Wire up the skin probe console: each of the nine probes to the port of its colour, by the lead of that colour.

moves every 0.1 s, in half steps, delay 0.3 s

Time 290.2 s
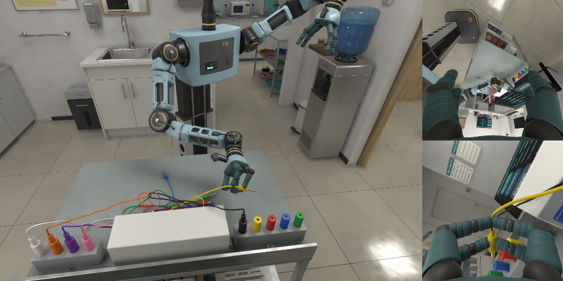C534 R526629371502510401445583507000t519495607i519505608m481511607r481489607e455616454 L605552491467591476558500418112t519566631i519434631m481434631r481566631e607525576

R540492470486490591500
R531498476485492585500
R521506479486494577500
R514514482490496556500
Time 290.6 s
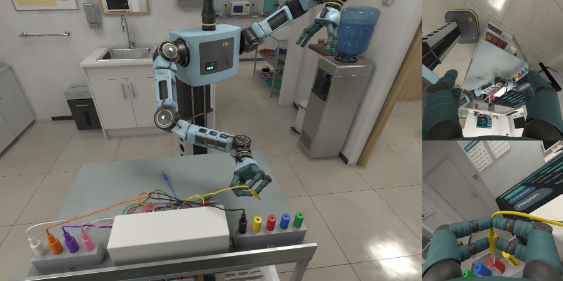C534 R535627365507504400410544495000t519495607i519505608m481511607r481489607e462610448 L605552491467591476558500418112t519566631i519434631m481434631r481566631e607525576

R506522483494498533500
R502522486
hold
hold
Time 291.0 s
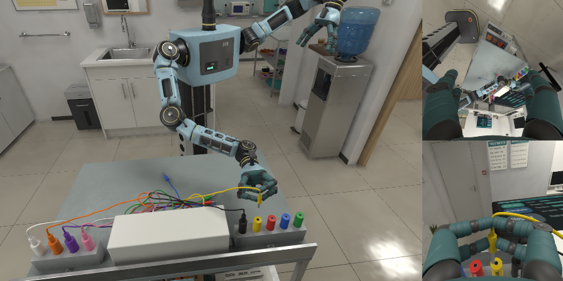C534 R539628362509500400401506491000t519495607i519505608m481511607r481489607e467608447 L605552492467591476558500418112t519566631i519434631m481434631r481566631e607525576

hold
hold
hold
hold
